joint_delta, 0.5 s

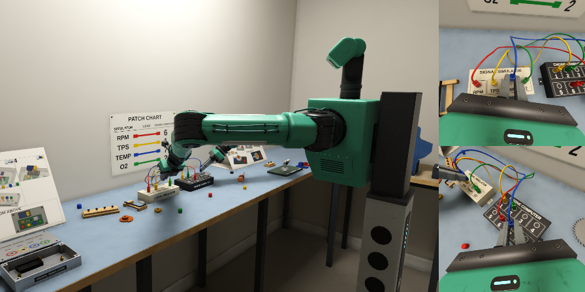R joints 78 20 -92 80 67 -37 19, 738 61 98, 46 55 -70, 76 -64 -1, 11. L joints 92 51 -113 93 51 -34 56, 754 306 96, 69 -15 -71, -21 -98 -1, 11. Torso joints 639. Base. Camera -309 1209 504, 62 -76 -18, -77 -64 3

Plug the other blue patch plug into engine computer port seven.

R490500497500489507504489 L493498492499481508517490 T497 B500500500
